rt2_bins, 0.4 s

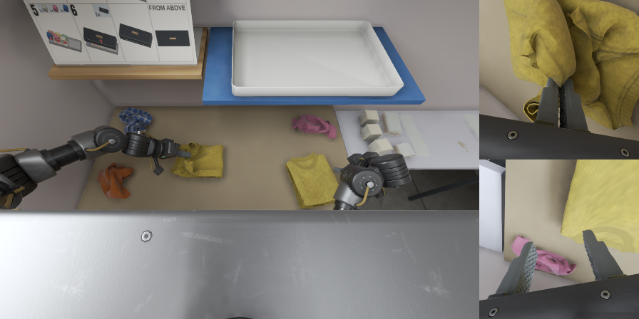R 397 -395 888, 47 1 -88, -51 82 -27, 55. L 468 223 831, 21 -59 -78, 15 81 -57, 4. Base. Head 0 64. Camera 112 0 1518, 44 0 -90, 0 -100 0

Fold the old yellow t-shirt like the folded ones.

0 128 128 128 128 128 128 128 129 145 116 129 136 128 252 128 128 128 128 128
